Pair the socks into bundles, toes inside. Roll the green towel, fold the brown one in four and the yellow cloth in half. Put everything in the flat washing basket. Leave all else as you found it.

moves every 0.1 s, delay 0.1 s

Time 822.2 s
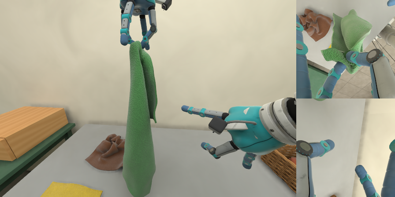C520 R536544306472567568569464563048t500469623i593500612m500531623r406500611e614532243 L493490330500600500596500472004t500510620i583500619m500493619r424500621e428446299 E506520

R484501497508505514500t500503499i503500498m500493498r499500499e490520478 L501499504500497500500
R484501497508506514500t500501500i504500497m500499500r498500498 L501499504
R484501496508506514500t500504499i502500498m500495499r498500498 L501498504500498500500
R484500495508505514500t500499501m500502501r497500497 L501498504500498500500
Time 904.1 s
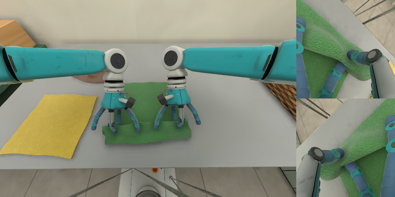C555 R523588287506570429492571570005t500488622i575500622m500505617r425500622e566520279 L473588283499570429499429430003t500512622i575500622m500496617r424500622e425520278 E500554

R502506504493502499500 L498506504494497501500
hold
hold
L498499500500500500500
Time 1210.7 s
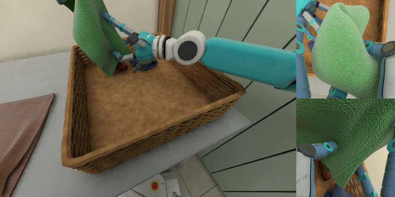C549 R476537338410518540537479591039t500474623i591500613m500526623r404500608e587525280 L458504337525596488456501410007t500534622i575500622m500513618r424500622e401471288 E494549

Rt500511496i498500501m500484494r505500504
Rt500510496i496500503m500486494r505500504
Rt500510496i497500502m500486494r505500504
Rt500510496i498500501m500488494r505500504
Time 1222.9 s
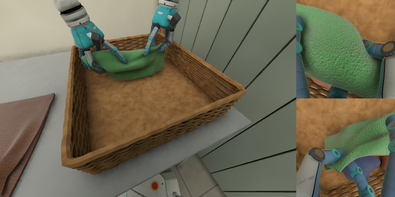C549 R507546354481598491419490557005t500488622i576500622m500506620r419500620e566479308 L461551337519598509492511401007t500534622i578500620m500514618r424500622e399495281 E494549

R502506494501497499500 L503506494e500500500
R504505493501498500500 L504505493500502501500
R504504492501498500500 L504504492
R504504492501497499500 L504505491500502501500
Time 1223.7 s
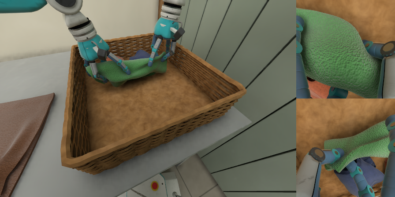C549 R510552349484598492415490551005t500488622i576500622m500506620r419500620e572480307 L464558331517598508487510401007t500534622i577500621m500514618r424500622e400497280 E494549

R505505488 L505506488500502501500
R505505489500499499500 L505506489
R505506490500498499500 L505505490500501501500
R504505492501498499500 L504505492500501501500
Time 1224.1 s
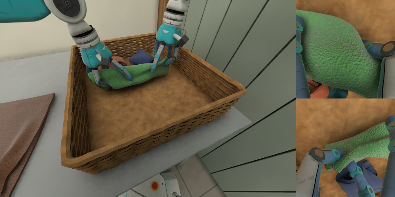C549 R512555345485598492414490550005t500488622i576500622m500506619r419500620e576481307 L466560327516598507486510401007t500534622i577500621m500514618r424500622e400499279 E494549

R503504494 L503504494500502501500
R502504495501499499500 L502504495500502501500
R501504497 L501504497500501501500
R500503499500499499500 L500503499500500502500
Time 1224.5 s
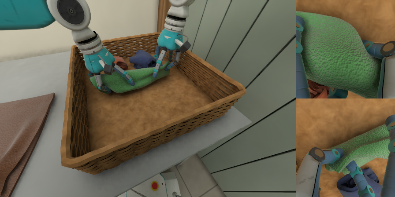C549 R513558342486599493413491548005t500488622i576500622m500506619r419500620e578482307 L467563324514599507484509402007t500534622i577500621m500514618r424500622e401501279 E494549

R500503500 L500502499
R500503500 L499502500499501502500
R499503501501500499500 L499502501
R499502503 L499501501
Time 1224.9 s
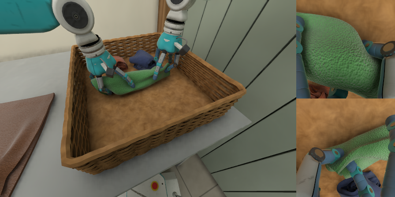C549 R513560342487599493412492548005t500487622i576500622m500506619r419500620e576483307 L467565325512599506484507402007t500534622i577500621m500514618r424500622e403501280 E494549

R499500502 L499500500500500501500
hold
hold
R499501502 L500500500500501501500
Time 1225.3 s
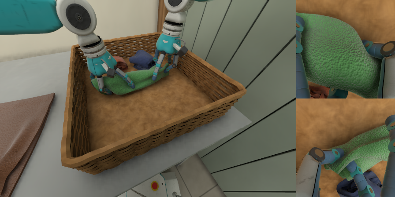C549 R512560343487599494412492548005t500487622i576500622m500506619r418500620e575484306 L467565325511599505484507401007t500534622i577500621m500514617r424500622e403501280 E494549

R497503506500501499500t500518489
R496503507 L499500500499501501500
R497502506501501499500 L499500500499501502500
R498502505501501499500
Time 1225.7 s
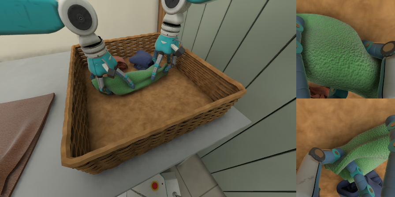C549 R511562345488599494413493549005t500487622i576500622m500506619r418500620e572485306 L467566325510599504484506401007t500534623i577500621m500514617r424500622e404501280 E494549

R498501504500501499500t500517490m500482488 L500499500500500502500t500475490m500522478
R498500503500501499500t500515491m500485490 Lt500476491m500521480
R499499502t500514492m500486491r496500498 Lt500479493m500517485
R499499502t500511494i505500498m500491495 Lt500483495m500512490
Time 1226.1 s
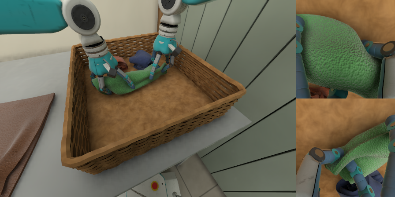C549 R510562347489599494414494550005t500487623i576500622m500506619r418500619e568485306 L467566325508600504484505401007t500534623i577500621m500514618r424500622e405501281 E494549

Rt500504498i514500492m500501500r492500494 L500499499500502500500t500485496m500509493
R499499501t500499500i516500491m500508503r488500491 Lt500484497i504500499m500501499r495500498
R499499501t500497500i514500491m500511503 Lt500486499i510500494m500483505r486500492
R498498500t500497500i510500493m500511504r493500494 Lt500486500i514500491m500470506
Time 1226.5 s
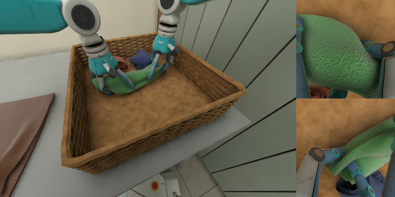C549 R510562348490599495414494550011t500486623i589500614m500510621r409500613e567486306 L467566325508600504483505402010t500534624i580500620m500511620r422500621e405501281 E494549

Rt500496500m500511503 Lt500486499m500474500r487500491
R498498500m500509502 L500498499t500494499i509500493m500470497r490500493
R498498500t500497500m500509501 Lt500491499i506500495m500480497r493500494
R498497500 Lt500503499m500483499
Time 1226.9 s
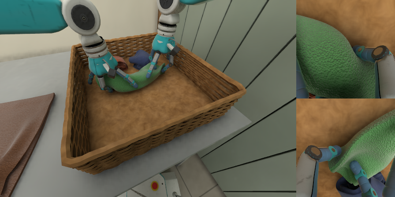C549 R509562349490599495414494550025t500481623i596500609m500520623r404500609e567486306 L466566325508600504482505402027t500521623i592500611m500481621r406500611e405500281 E494549

R498497500t500497500m500507501 Lt500506500m500494502
Rt500498500 Lt500510500m500496503
R498498500t500497500m500504500 L500498498t500509500m500497502
Lt500507500i501500500m500497501
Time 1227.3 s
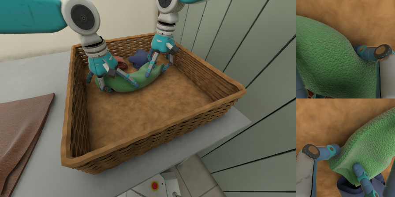C549 R509562349490599495414494550034t500478623i596500609m500526624r404500608e566485306 L467566325508600504482505402043t500527623i595500609m500471622r404500608e405500281 E494549

R498498500t500498500m500503500 Lt500505500m500496501
Lt500505500m500495500
R499497500t500498500m500503500 Lt500504500m500495500
R499497500m500502500 Lt500505500m500493500
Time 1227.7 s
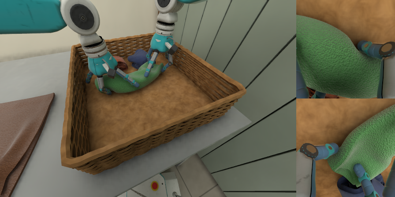C549 R508562349490599494414494550038t500476623i596500609m500527623r404500608e565485306 L466566325508600504482505402054t500534623i596500608m500467623r404500608e405500281 E494549

R498498501t500497500m500503500 Lm500493500
R499498501t500498500m500502500 L500498499t500505500m500491500
R499497500t500498500m500502500 Lt500504500m500492500
R499497500 Lt500505500m500493500
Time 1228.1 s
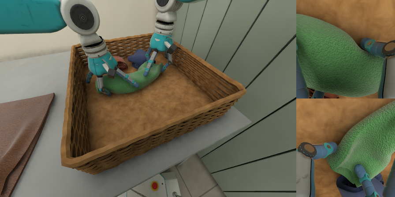C549 R507561350490599494414494550042t500473623i596500609m500529623r404500608e564485306 L466566325508600504482505402067t500539623i596500609m500459623r404500608e405500281 E494549

R499498500t500498500m500502500 Lt500505500m500496500
R499498500t500498500m500501500 L500498499t500506500m500497500
R498497500t500497500 Lt500505500m500497500
R498497500 Lt500505500m500496500
